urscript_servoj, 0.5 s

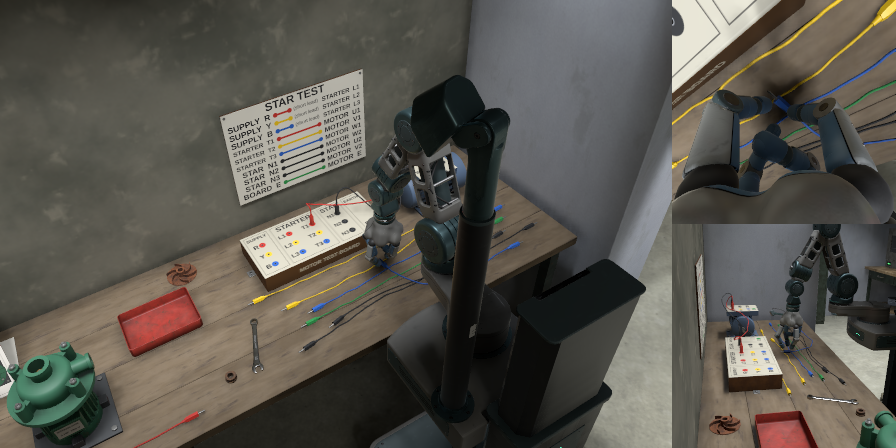R joints 9 -14 14 147 0 17 172, 463 -2 805, 5 1 -100, -97 -23 -5, 0, tips 0 -35 157, 19 0 157, 0 -23 98, -20 0 157. Torso joints 566. Base. Camera -532 624 2006, 67 -32 -67, -49 -87 -7
servoj([0.1502, -0.2385, 0.2372, 2.5570, -0.0069, 0.2998, 2.9962])
rq_move(255)
set_thumb([0.000, -0.035, 0.157])
set_index([0.019, 0.000, 0.157])
set_middle([0.000, -0.023, 0.098])
set_ring([-0.020, 0.000, 0.157])
set_torso([0.566])
set_base([0.000, 0.000, 0.0000])

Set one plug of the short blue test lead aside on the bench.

servoj([0.1592, -0.2157, 0.3620, 2.5496, -0.0116, 0.1648, 2.9529])
set_index([0.020, 0.000, 0.158])
set_middle([0.000, -0.024, 0.098])
set_ring([-0.020, 0.000, 0.158])
set_base([0.000, 0.000, -0.0002])
